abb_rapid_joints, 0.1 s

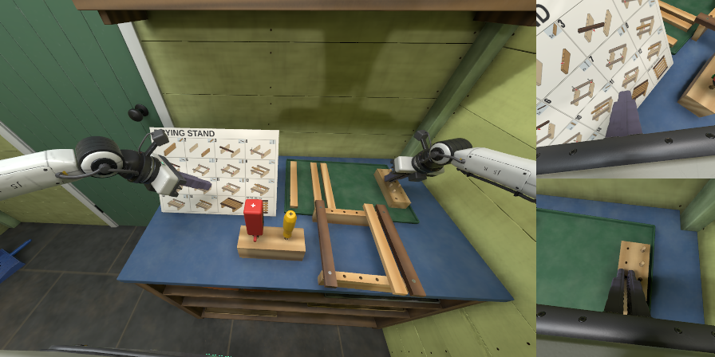R joints 83 46 -103 56 -92 42 15, 691 -427 860, 50 -2 -87, -2 -100 1, 6. L joints 82 73 -92 117 -100 43 5, 510 232 952, 48 -41 -77, -65 -76 0, 0. Torso joints 386. Base. Head 5 45. Camera 151 7 1357, 71 6 -71, 9 -100 0
T_ROB_R: MoveAbsJ [82.7,45.8,-103.5,55.7,-91.9,42.5,15.5], vmax, fine, tool0;
T_ROB_R: g_MoveTo 6.2;
T_ROB_L: MoveAbsJ [82.1,73.0,-92.3,116.7,-99.8,43.0,4.8], vmax, fine, tool0;
T_ROB_L: g_MoveTo 0.0;
Set_torso [385.7];
Set_base [0.0,0.0,0.0];
Set_head [5.1,44.9];

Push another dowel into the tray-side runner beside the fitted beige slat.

T_ROB_R: MoveAbsJ [83.5,46.3,-103.5,56.5,-92.1,43.3,15.8], vmax, fine, tool0;
T_ROB_R: g_MoveTo 0.0;
T_ROB_L: g_MoveTo 0.1;
